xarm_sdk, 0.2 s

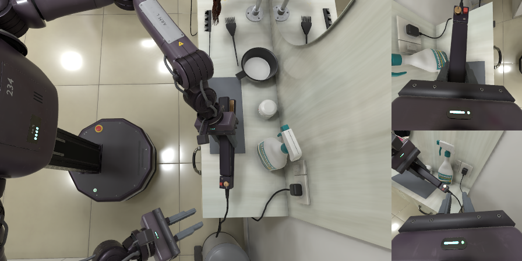R 509 -254 260, 85 31 -43, 46 -84 29, 26. L 616 -45 159, 42 -44 -80, -85 12 -51, 34. Camera 511 -171 925, 1 21 -98, 100 -2 0
right.set_servo_cartesian([508.6, -253.6, 260.1, 146.2, -58.8, 58.5])
right.set_gripper_position(202)
left.set_servo_cartesian([615.6, -45.2, 159.1, -147.2, -18.6, -109.7])
left.set_gripper_position(261)

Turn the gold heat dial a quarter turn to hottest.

right.set_servo_cartesian([521.2, -252.1, 242.6, 140.8, -52.0, 62.4])
left.set_servo_cartesian([611.1, -80.4, 172.5, -140.0, -14.4, -113.3])
left.set_gripper_position(1)
